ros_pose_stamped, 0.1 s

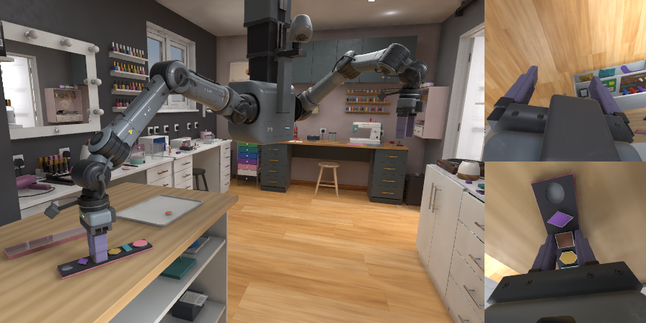R 133 -831 23, 0 0 -100, -100 7 0, 34. L 592 49 311, 0 0 -100, 0 -100 0, 94. Base. Camera 866 -1084 401, -67 72 -19, 73 68 2
right_pose: {position: {x: 0.1327, y: -0.8309, z: 0.0229}, orientation: {x: 0.680, y: -0.733, z: -0.001, w: 0.000}}
right_gripper: {position: 0.0343}
left_pose: {position: {x: 0.5919, y: 0.0486, z: 0.3111}, orientation: {x: 1.000, y: 0.000, z: 0.000, w: 0.000}}
left_gripper: {position: 0.0940}
base: {forward: 0.0000, left: 0.0000, turn_left: 0.000}

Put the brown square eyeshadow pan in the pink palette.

right_pose: {position: {x: 0.1308, y: -0.8262, z: 0.0389}, orientation: {x: 0.680, y: -0.733, z: -0.001, w: 0.000}}
right_gripper: {position: 0.0434}
left_pose: {position: {x: 0.5920, y: 0.0487, z: 0.3113}, orientation: {x: 1.000, y: 0.000, z: 0.000, w: 0.000}}
